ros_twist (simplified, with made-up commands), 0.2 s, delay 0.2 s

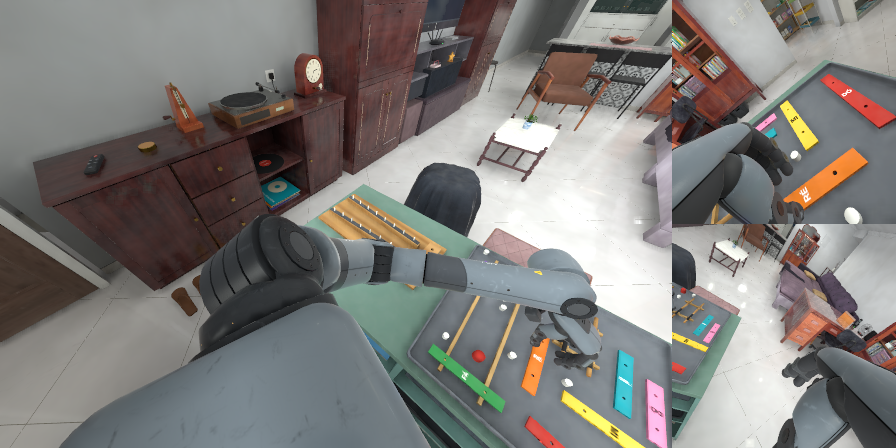R 336 -501 412, 0 0 -100, 100 0 0, 96, tips 17 -13 122, 29 106 123, 6 107 125, -18 107 121. L 589 -26 54, -1 -1 -100, -31 95 -1, 30, tips 17 -23 124, 26 -70 125, 6 -69 125, -13 -40 67. Base. Head 62 46. Camera 88 71 623, 33 61 -72, 88 -47 0

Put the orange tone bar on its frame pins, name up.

right_twist: {linear: {x: 0.000, y: 0.000, z: 0.000}, angular: {x: 0.00, y: 0.00, z: 0.00}}
right_gripper: {position: 0.096}
right_thumb: {thumb_x: 0.000, thumb_y: 0.000, thumb_z: 0.000}
right_index: {index_x: 0.000, index_y: 0.000, index_z: 0.000}
right_middle: {middle_x: 0.000, middle_y: 0.000, middle_z: 0.000}
right_ring: {ring_x: 0.000, ring_y: 0.000, ring_z: 0.000}
left_twist: {linear: {x: -0.007, y: -0.001, z: -0.053}, angular: {x: 0.00, y: 0.00, z: 0.00}}
left_gripper: {position: 0.029}
left_thumb: {thumb_x: 0.000, thumb_y: 0.000, thumb_z: 0.000}
left_index: {index_x: 0.000, index_y: 0.000, index_z: 0.000}
left_middle: {middle_x: 0.000, middle_y: 0.000, middle_z: 0.000}
left_ring: {ring_x: 0.000, ring_y: 0.000, ring_z: 0.000}
cmd_vel: {linear: {x: 0.000, y: 0.000}, angular: {z: 0.00}}
head: {pan: 0.00, tilt: 0.00}
